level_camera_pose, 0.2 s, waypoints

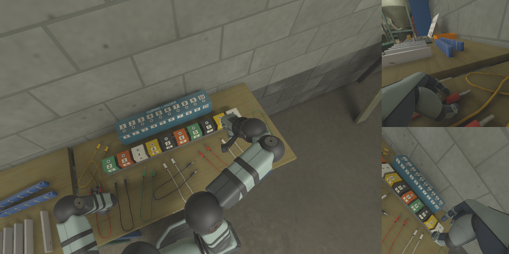R 92 681 330, 0 100 0, -38 0 92, 15, tips 13 20 104, 12 59 106, 5 36 62, -8 34 55. L -617 1104 172, -29 74 61, 90 0 43, 15, tips 14 -20 104, 13 -59 105, 5 -36 62, -9 -33 55. Base. Camera 1915, -6 89 46, 100 6 0
R523670333500600500462500592015t500500500i500500500m500500500r500500500 L346776293471574561590500543015t500500500i500500500m500500500r500500500 B500500500

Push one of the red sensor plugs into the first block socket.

Rt499500501 L346777293472574561590500543000t500487497i501512497m500500497r500500497
